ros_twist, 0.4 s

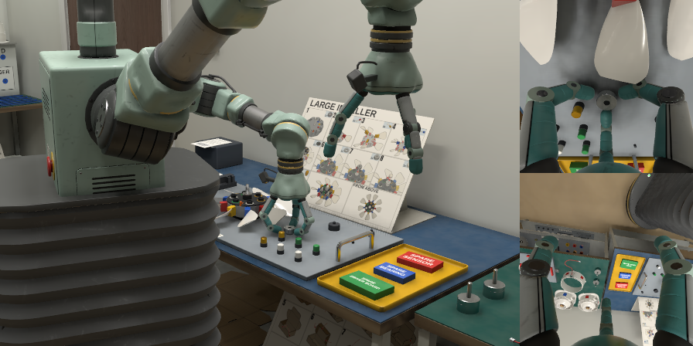R 389 -347 342, 0 0 -100, 0 100 0, 142, tips 0 -82 147, 71 41 147, -71 41 147. L 467 182 17, 0 0 -100, 63 78 0, 38, tips 0 27 133, 23 -14 133, -23 -14 133. Base. Camera -135 -1200 584, 34 90 -27, 93 -36 0

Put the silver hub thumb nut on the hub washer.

right_twist: {linear: {x: 0.000, y: 0.000, z: 0.000}, angular: {x: 0.00, y: 0.00, z: 0.00}}
right_gripper: {position: 0.142}
right_thumb: {thumb_x: 0.000, thumb_y: 0.000, thumb_z: 0.000}
right_index: {index_x: 0.000, index_y: 0.000, index_z: 0.000}
right_middle: {middle_x: 0.000, middle_y: 0.000, middle_z: 0.000}
left_twist: {linear: {x: 0.000, y: 0.000, z: 0.000}, angular: {x: 0.00, y: 0.00, z: 0.00}}
left_gripper: {position: 0.023}
left_thumb: {thumb_x: 0.000, thumb_y: -0.018, thumb_z: 0.000}
left_index: {index_x: -0.016, index_y: 0.008, index_z: 0.000}
left_middle: {middle_x: 0.019, middle_y: 0.012, middle_z: 0.000}
cmd_vel: {linear: {x: 0.000, y: 0.000}, angular: {z: 0.000}}
